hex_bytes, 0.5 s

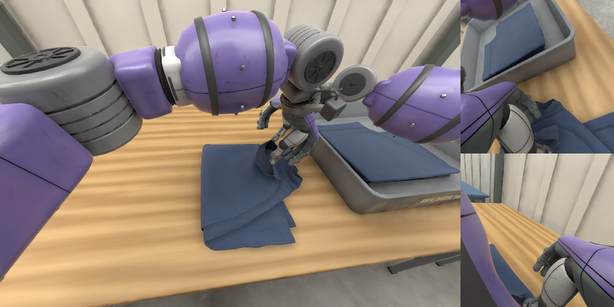R 115 271 389, -37 93 -9, -55 -14 82, 47, tips 15 16 124, 21 78 125, 4 78 125, -13 78 121. L 130 270 265, -37 93 -9, -84 -37 -39, 47, tips 15 -16 125, 21 -78 125, 4 -78 125, -13 -79 122. Base. Head -9 43. Camera 1152, 0 68 73, 100 0 0

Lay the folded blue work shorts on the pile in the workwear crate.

8368E66538616D38666187FD78D8008018648007FF86480180286C80081099E73D96784A8066157FE86A8008017948007FF79D8017FF7A3800800800800800800
